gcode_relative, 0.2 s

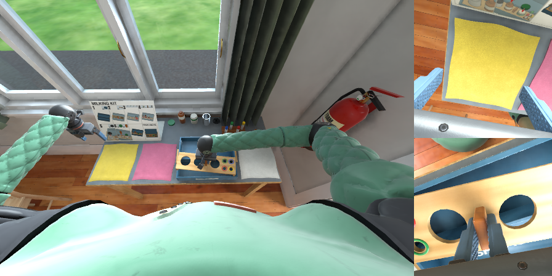R 453 7 125, 0 0 -100, 11 99 0, 14. L 563 665 212, 0 0 -100, 0 -100 0, 110. Base. Head 0 57. Camera 130 5 901, 54 0 -84, 0 -100 0

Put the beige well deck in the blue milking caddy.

T1 G91 G1 X-6.1 Y-2.9 Z-0.9 A0.0 B0.0 C4.6 S0.0
